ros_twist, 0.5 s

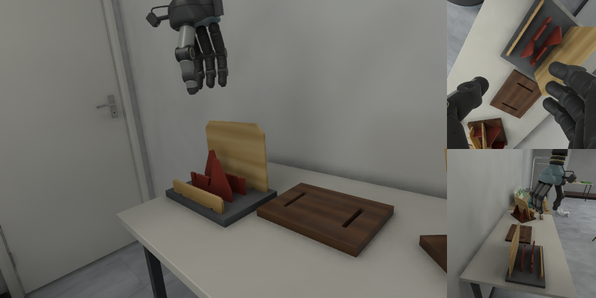R 643 -129 1106, 5 3 -100, 77 64 6, 83, tips 0 -61 176, 30 46 178, 0 46 178, -30 46 178. Camera 347 -653 1104, 52 82 -26, 83 -55 -10

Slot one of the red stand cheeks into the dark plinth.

twist: {linear: {x: 0.035, y: 0.033, z: -0.125}, angular: {x: 0.04, y: -0.04, z: -0.71}}
gripper: {position: 0.048}
thumb: {thumb_x: 0.000, thumb_y: 0.031, thumb_z: 0.000}
index: {index_x: 0.000, index_y: -0.020, index_z: 0.000}
middle: {middle_x: 0.000, middle_y: -0.020, middle_z: 0.000}
ring: {ring_x: 0.000, ring_y: -0.020, ring_z: 0.000}
